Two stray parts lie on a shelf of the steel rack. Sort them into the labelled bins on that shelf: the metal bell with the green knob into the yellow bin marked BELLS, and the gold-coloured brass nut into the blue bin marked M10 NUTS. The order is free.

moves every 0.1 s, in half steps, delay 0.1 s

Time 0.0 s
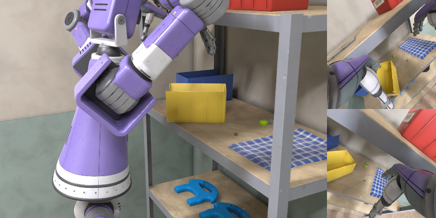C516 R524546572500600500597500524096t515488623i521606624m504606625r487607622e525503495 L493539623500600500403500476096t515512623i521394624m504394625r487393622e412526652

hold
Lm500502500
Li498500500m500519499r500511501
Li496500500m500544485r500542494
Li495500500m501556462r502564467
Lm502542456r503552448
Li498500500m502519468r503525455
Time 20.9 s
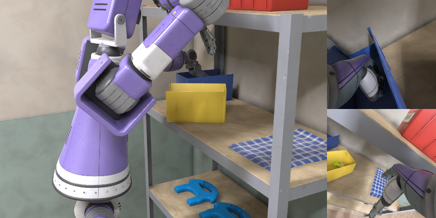C516 R524545572500600500597500524096t515488623i521606624m504606625r487607622e525503495 L550625710495598481410487459004t518467606i518441608m506455562r489456555e478570660

L503522497
L501510498500500500500
hold
hold
hold
L500498500t500498499i501503499
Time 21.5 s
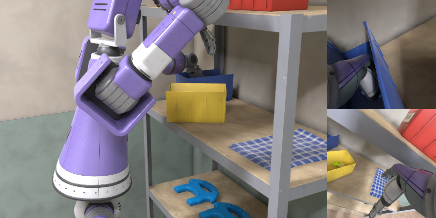C516 R524545572500600500597500524096t515488623i521606624m504606625r487607622e525503495 L550628710494598480410487459004t518467606i518441608m506455562r489456555e479571659

Lt499500500i500501500
L500496500t500501500i500499500
L500494500t500502500i499498500
L502484501t501503500i500497500
L500470503t500503500
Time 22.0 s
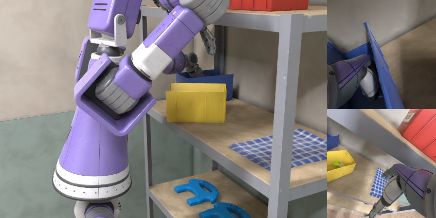C516 R524546572500600500597500524096t515488623i521606624m504606625r487607622e525503495 L550626710494598480410487459008t518469607i518439608m506455562r489456555e479570659

L500448510504502495500t499508500i499491500m500501504r500502504
L499432517506506492500t498512501i498487500m500501506r500501505
L500416526509508486500t498510500i498486499m500499507r500501505
L504408529511510483500t499508500m500500506r501501506
L507406529514510480500t499504500m500500506e493460505
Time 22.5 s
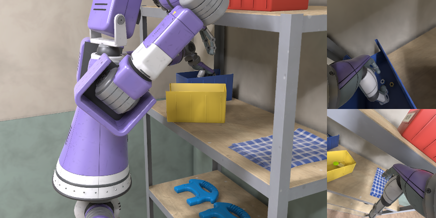C516 R524545572500600500597500524096t515488623i521606624m504606625r487607622e525503495 L551608715502599487407497463028t516482607i516423607m506456570r490458561e477563661

L511404525514510480500t500502500r500501504e496460505
L512410520514510480500t500501500r500501502e497466503
L514424511512510482500e500476500
L512440507508506484500
L509460502506504489500r500500501
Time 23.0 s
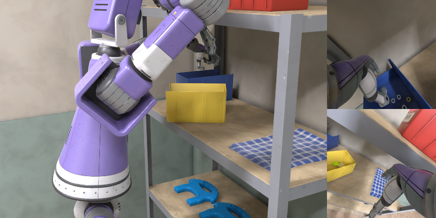C516 R524545572500600500597500524096t515488623i521606624m504606625r487607622e524503495 L555587720518598497406517472031t516484607i516422607m506456574r490460565e476555662

L506482499
hold
hold
hold
hold
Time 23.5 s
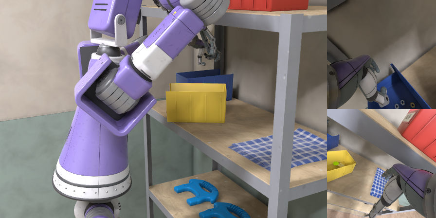C516 R524546572500600500597500524096t515488623i521606624m504606625r487607622e525503495 L555584720520598498406519473031t516484607i516422607m506456574r490460566e476555661

hold
hold
hold
hold
hold
